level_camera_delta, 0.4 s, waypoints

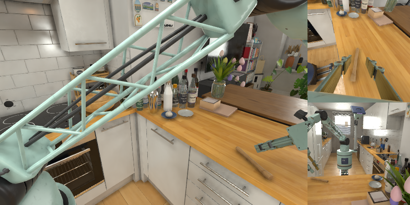R 500 457 542, -16 77 62, 97 1 23, 62. Camera 1493, -1 40 92, 100 1 0

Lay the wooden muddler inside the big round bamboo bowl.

R520535504500498498500
